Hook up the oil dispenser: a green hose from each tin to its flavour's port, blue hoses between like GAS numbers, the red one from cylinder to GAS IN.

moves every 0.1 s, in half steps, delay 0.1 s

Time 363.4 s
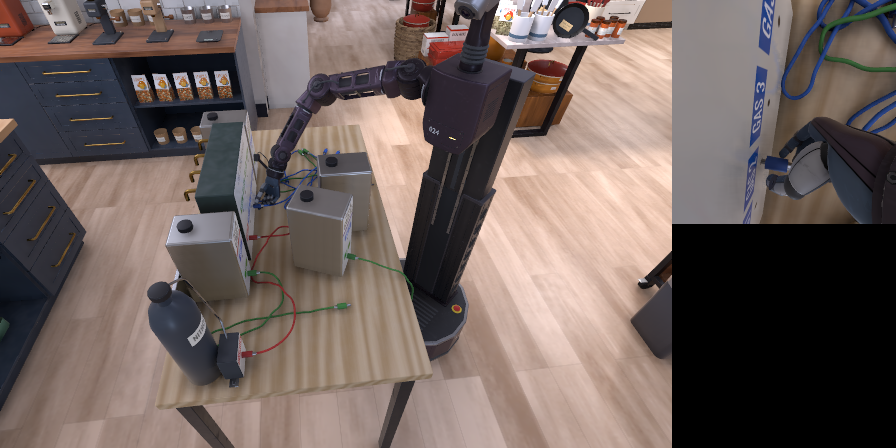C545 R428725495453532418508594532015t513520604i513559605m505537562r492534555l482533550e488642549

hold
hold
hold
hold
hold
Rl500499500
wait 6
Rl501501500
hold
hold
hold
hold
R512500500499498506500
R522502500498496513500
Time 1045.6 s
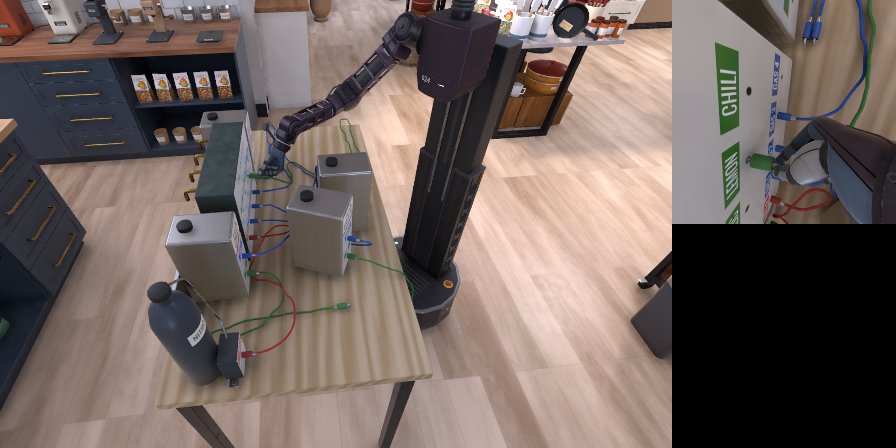C545 R431700507445522419496596528000t512533605i513547606m505538553r491535547l482535543e510661575

R485490495
R483492495
R481492496
R478492494
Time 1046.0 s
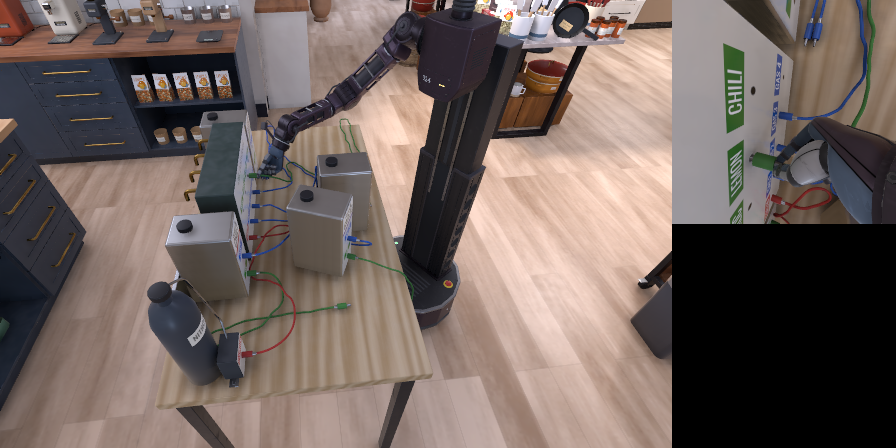C545 R431699507445522419497596529000t510534604i513548607m505538553r491535547l482535543e509660574

R476492492
R476490492
R476488490
hold
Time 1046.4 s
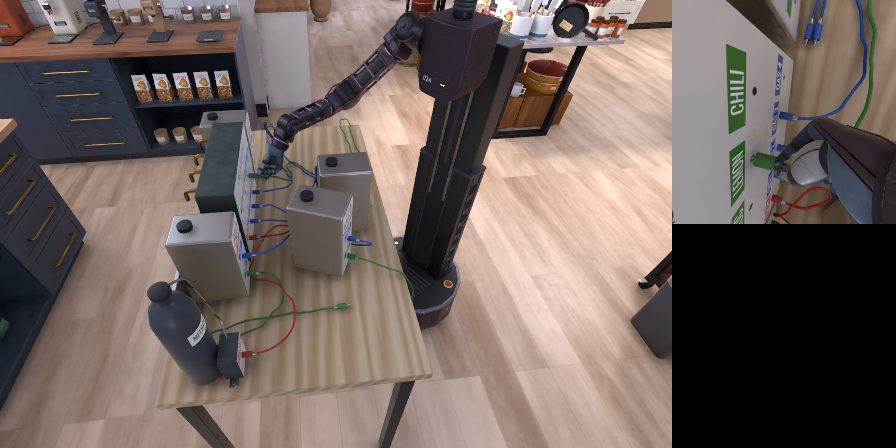C545 R431699507445523419498596529000t509534604i513549607m505538553r491535547l482535543e508659574

R478490492
hold
hold
hold
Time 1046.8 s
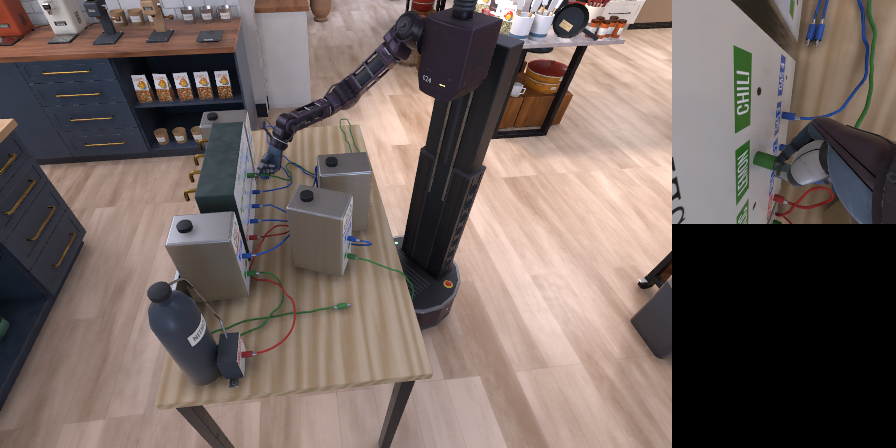C545 R429698506445523420498596529000t510534604i513549607m505538553r491535547l482535543e507659573

hold
hold
R493496495
R502498498
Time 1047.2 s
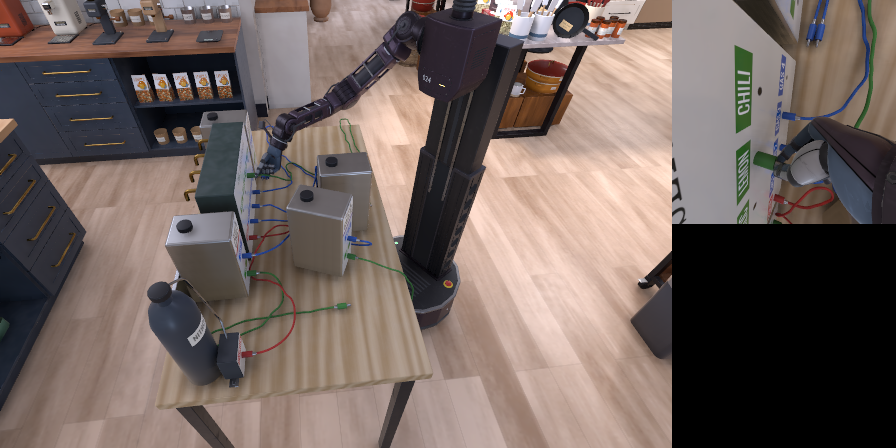C545 R429698507445523420498596529000t510534604i513549607m505538553r491535547l482535543e507659573

R508500500
R515500501498500502500
R510498500
R504498501
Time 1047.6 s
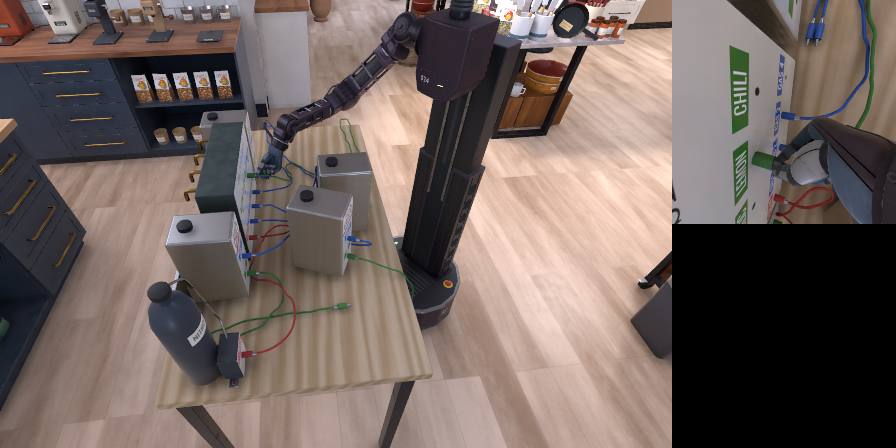C545 R430699507445522420497596528000t511534604i513548607m505538553r491535547l482535543e509660575

R500498500
R498498498t506530484i507466481r500501500
Rt505521490i505475488m500500502r500500501l500500501
R500498500t502502497i501494496m500500504r500499505l501498502
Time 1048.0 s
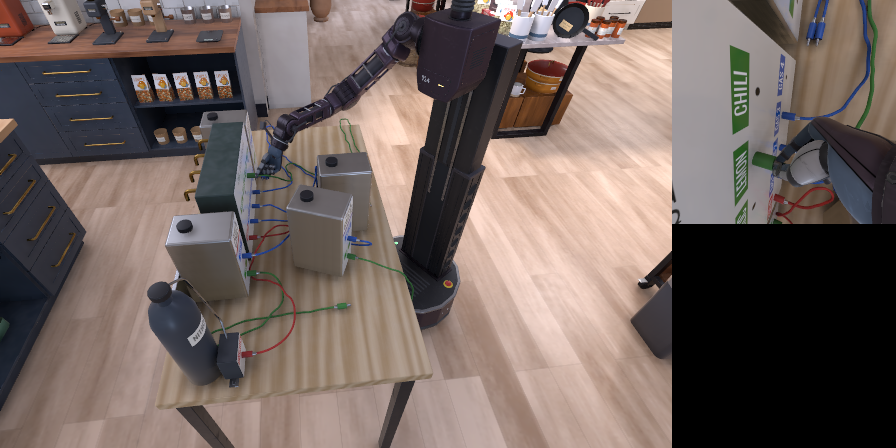C545 R430699507445522419497596528000t511534604i513548607m505538553r491535547l482535543e508660574

R502498500t502488500i500508499m500498507l500499504
R504498501t502486500i499511498m500499507l500499503
R508498500t502485501i500512499r500500503l500500502
R509498502t500493501r500500504l500500501
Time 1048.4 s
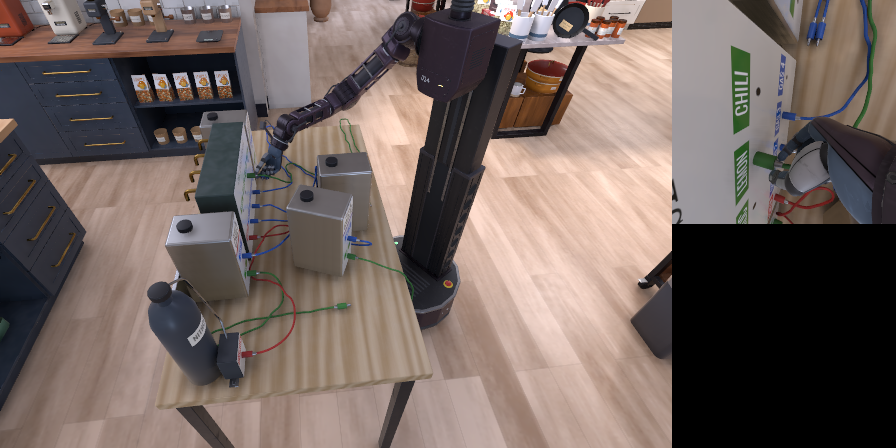C545 R430698507445521419496596528010t513523604i513556605m505536560r491534552l482533547e509660575

R509498504t500498500i500502500m500500501r500500504l500500501
R510498508t500501500i500499501m500500501r500500505l500500501
R513494516r500500504l500500501
R515490526t500501500i500498500r500500501l500500501
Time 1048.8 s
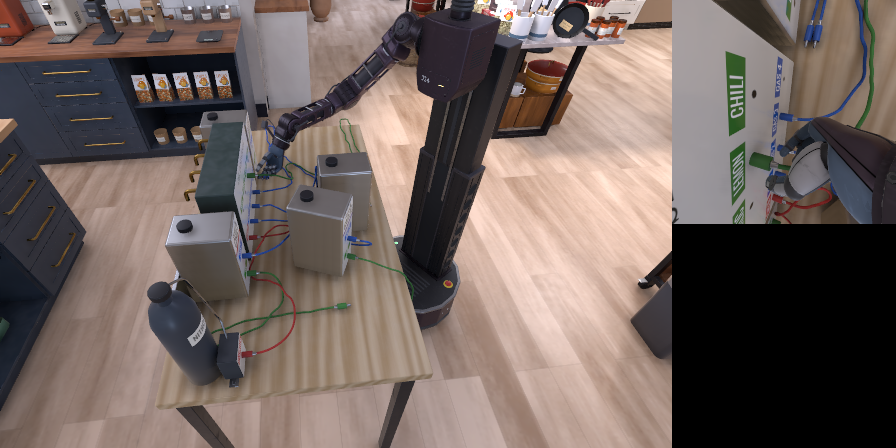C545 R431698508445521419496596528016t513519604i513560605m505536562r492534557l482533548e509660576

R517484533r500500499l501500501
R516480542
R517478544r500500498l501500501
R515476544
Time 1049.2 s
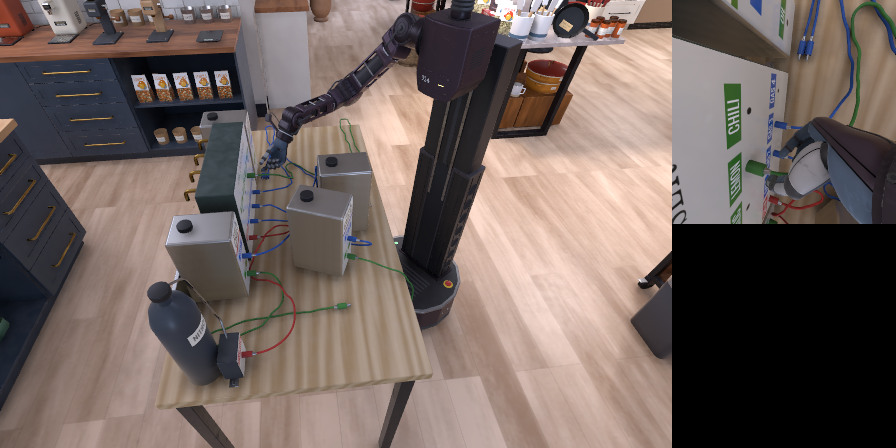C545 R434695516445521420496596528015t513520604i513559605m505536562r492534557l482533549e511661584

R514478540
R509480535e509494535
R505484526
R502486520
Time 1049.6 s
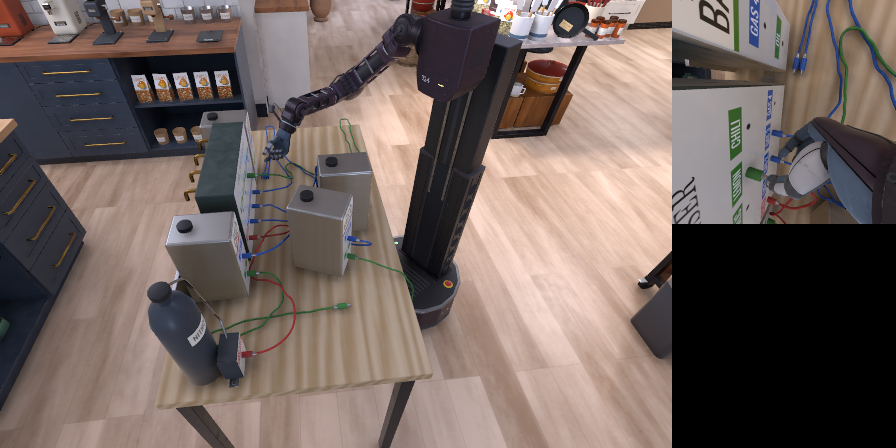C545 R436691524445521420496596528015t513520604i513559605m505536562r492534556l482533550e513659593

R502492510
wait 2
R502498498
R503498495500498502500
R506498487503492506500
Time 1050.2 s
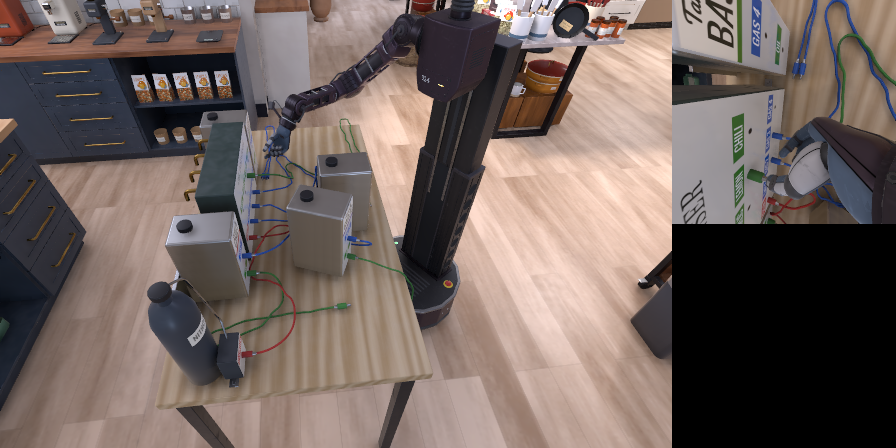C545 R436690526445521419496596528015t513520604i513559605m505536562r492534556l482533550e513659596

R510500476504484509500
R515502462505474515500e488488502
R522504453508466521500e483482505
R527506450509458527500e480480504
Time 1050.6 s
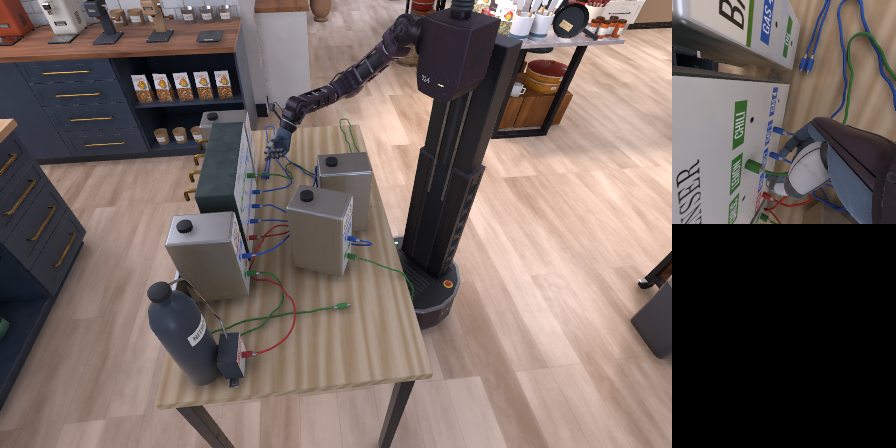C545 R438690521452520414487595529015t513520604i513559605m505536562r492534556l482533550e512658595

R533512449512452530500e480478504
R540518452513448534500e476474505
R547526460513446538500e475472507
R552532472516442542500e476468511
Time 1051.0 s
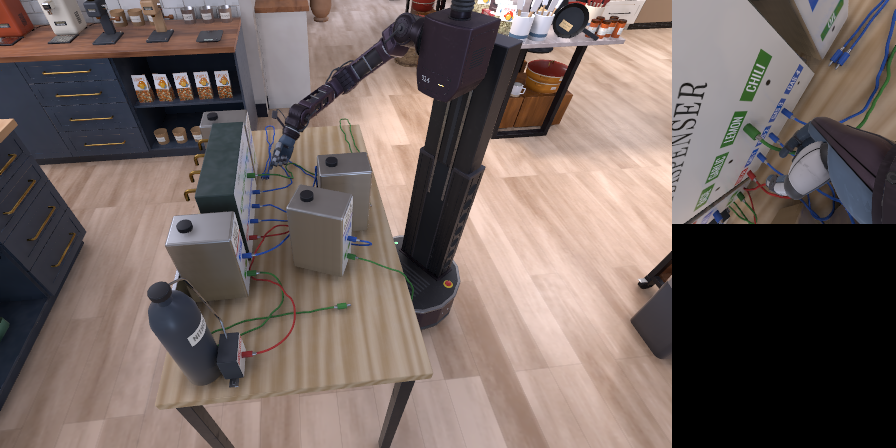C545 R444692510477520405459587528015t513520604i513559605m505536562r492534556l482533550e508654596

R554538486517442544500e476466511
R554542504517442544500e476464513
R550548525517444544500e479462516
R545548544517446546500e481460518
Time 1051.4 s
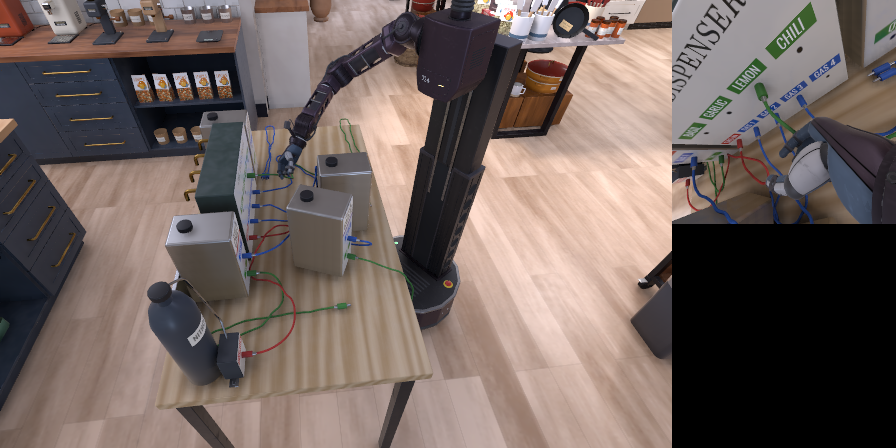C545 R456701507509529405427567513015t513520604i513559605m505536562r492534556l482533550e503647598

R540548562517450546500
R537544574517454546500
R531540586516460542500e488462523
R528534594516462540500e490462524
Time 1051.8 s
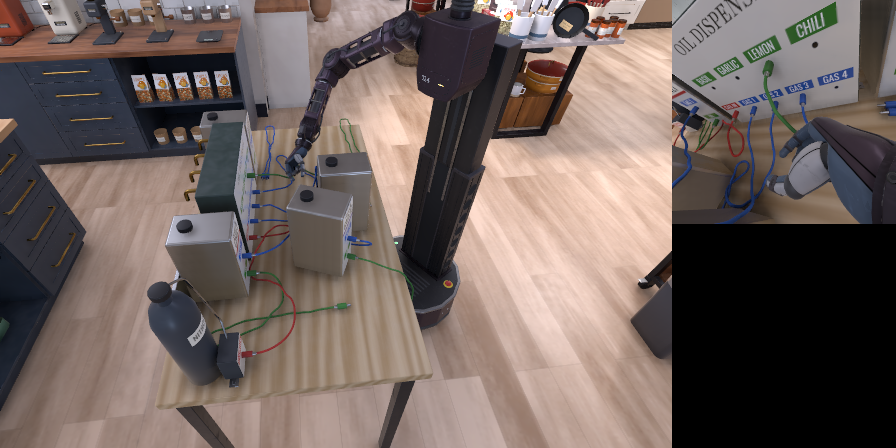C545 R464711519529546416409539490015t513520604i513559605m505536562r492534556l482533550e500640602

R521526598514466540500e492464522
R516522597513472536500e496468521
R514516593513476534500e498472521
R512510585512480528500e499476518
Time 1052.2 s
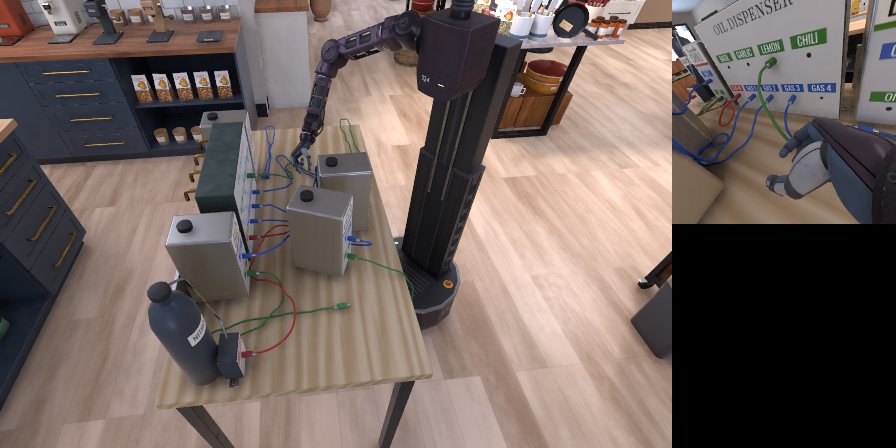C545 R468718539532563429406515471015t513520604i513559605m505536562r492534556l482533550e499633607

R510504573511482524500e501480516
R507502558508486519500e500484510
R507502546507490515500e500490508
R505500527504494509500
